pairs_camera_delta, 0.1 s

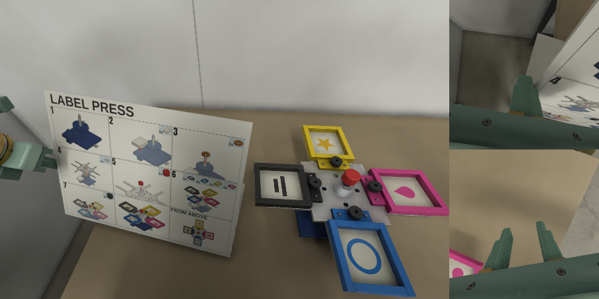R 566 123 291, 33 46 83, 52 64 -56, 36. L -389 35 469, 6 27 96, 99 14 -10, 0. Base. Head 4 49. Camera 493, 0 -65 -76

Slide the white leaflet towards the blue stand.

R: position x=+0 y=+0 z=+0 | L: position x=+19 y=+4 z=-3 rotation rx=-0.1 ry=+0.6 rz=-0.3 grip=+1 | base forward=+0 left=+0 turn_left=+0.0
